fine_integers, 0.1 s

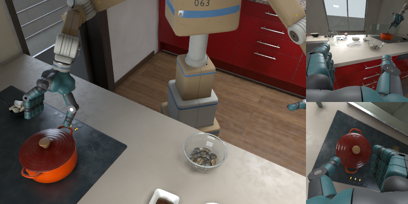R 481 -748 234, 30 -39 -87, -44 -87 23, 103, tips 0 -69 180, 43 60 184, 14 60 184, -14 60 184, -43 60 184. L 637 279 141, 45 -89 -7, -89 -45 5, 156, tips 0 97 180, 43 -93 183, 14 -93 183, -14 -93 183, -43 -93 183. Camera 1299 -544 971, -73 16 -67, 22 98 0
48063,-74771,23383,26977,-5696,5535,10268,0,-6874,18043,4273,5974,18354,1424,5974,18354,-1424,5974,18354,-4273,5974,18354,63731,27883,14099,16190,-9456,14620,15640,0,9663,18022,4273,-9339,18342,1424,-9339,18342,-1424,-9339,18342,-4273,-9339,18342

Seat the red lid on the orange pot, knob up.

45996,-72129,25249,27176,-5741,5353,9826,0,-6375,18034,4273,6022,18352,1424,6023,18352,-1424,6021,18352,-4273,6021,18352,63765,27860,14099,16209,-9452,14628,15640,0,9662,18022,4273,-9340,18342,1424,-9340,18342,-1424,-9340,18342,-4273,-9340,18342
